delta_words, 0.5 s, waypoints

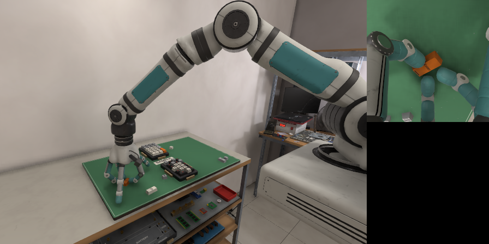R -188 398 588, 0 100 0, -98 0 22, 22, tips 0 -19 133, 108 -35 134, 11 15 132, -11 15 132, -112 -36 129. Base. Camera 415, 1 27 96, 100 -4 0

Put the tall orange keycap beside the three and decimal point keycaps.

R down 3 tipaway 0 close 10t500505500i505499495m498498499r502498499l500500500
